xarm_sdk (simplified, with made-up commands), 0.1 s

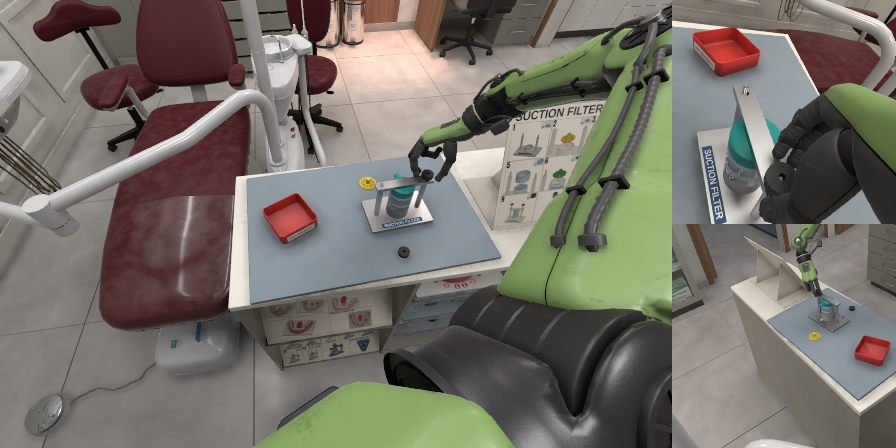R 439 -493 151, -17 18 -97, 84 54 -5, 36, tips 15 21 125, 23 72 126, 6 72 125, -10 40 66. Base. Camera 112 -39 653, 50 -30 -81, -52 -86 0
arm.set_servo_cartesian([439.0, -493.0, 151.3, -177.2, -14.4, 122.2])
arm.set_gripper_position(316)
arm.move_thumb(15.2, 21.1, 124.7)
arm.move_index(23.4, 71.9, 125.5)
arm.move_middle(6.0, 71.7, 125.4)
arm.move_ring(-9.9, 40.4, 65.9)
base.move(0.0, 0.0, 0.0)

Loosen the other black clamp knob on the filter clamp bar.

arm.set_servo_cartesian([438.5, -492.8, 151.0, -177.2, -14.1, 122.3])
arm.set_gripper_position(319)
arm.move_thumb(15.4, 20.4, 124.7)
arm.move_index(23.4, 72.7, 125.5)
arm.move_middle(6.0, 71.8, 125.4)
arm.move_ring(-9.9, 40.4, 66.2)
